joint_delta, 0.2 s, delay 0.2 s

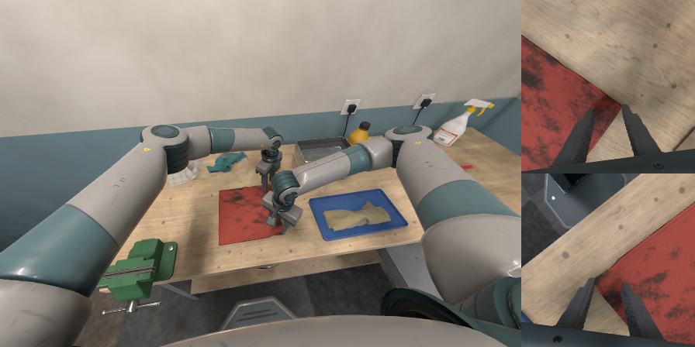R joints 77 33 -108 128 66 -78 -36, 419 -122 937, 0 0 -100, 70 71 0, 45. L joints 82 -5 -107 64 -91 72 -65, 634 -119 938, 0 0 -100, 71 -70 0, 46. Torso joints 859. Base. Head -8 48. Camera 135 -13 1582, 66 -9 -75, -14 -99 0

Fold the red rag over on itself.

R508501506506512495501500 L508503504507504507502500 B500500500
